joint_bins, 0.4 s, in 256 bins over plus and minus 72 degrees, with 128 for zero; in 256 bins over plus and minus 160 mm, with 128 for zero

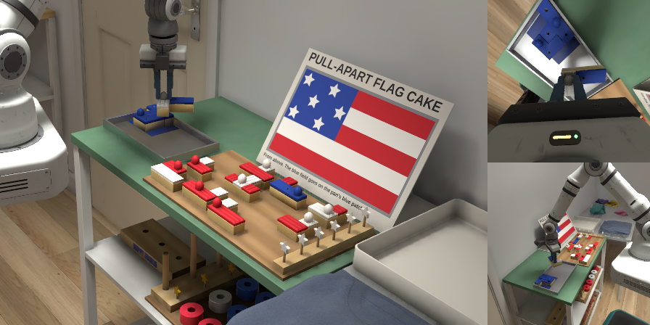R joints -31 39 109 -1 32 -33, 496 259 124, 0 -1 -100, 91 -42 1, 17. Torso joints 583. Base. Camera -118 -1354 803, 42 79 -45, 89 -44 5

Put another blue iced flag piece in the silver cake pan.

108 130 125 128 128 99 0 128 128 128 128
